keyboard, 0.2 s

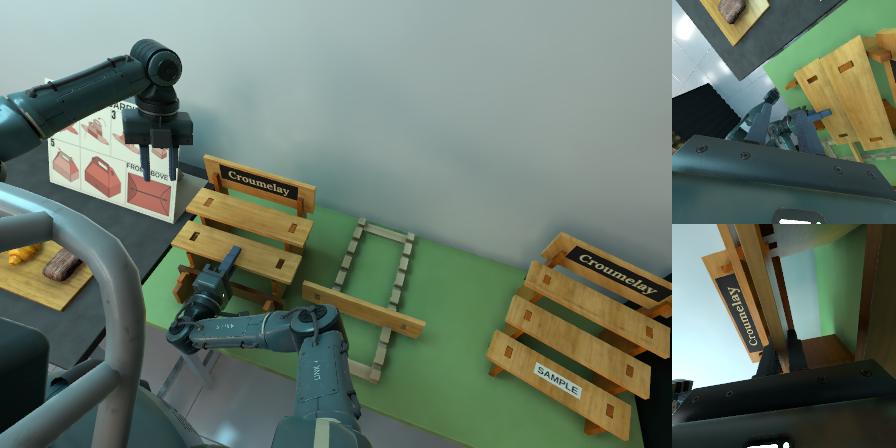R -169 733 482, 30 0 95, 0 100 0, 12. L -298 524 523, -16 95 -26, 89 25 39, 34. Base. Camera 859, 7 78 63, 100 -9 0

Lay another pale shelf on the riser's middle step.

R> f3 x12
